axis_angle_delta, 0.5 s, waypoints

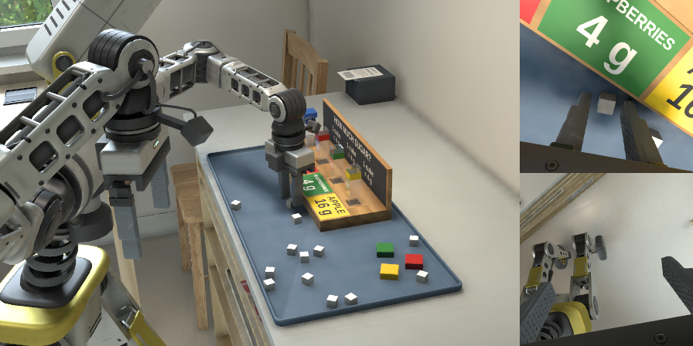R 260 -292 1177, 0 0 -100, 0 -100 0, 110. L 351 326 881, 0 0 -100, 70 -71 0, 32. Base. Camera 548 -1032 1624, -17 88 -45, 99 16 -6

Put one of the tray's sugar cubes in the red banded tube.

left position: 0.1 0.1 0.0; rotation: -0.76 -0.25 -0.60 0.1; gripper: 1.1
base: 0.0 0.0 0.0
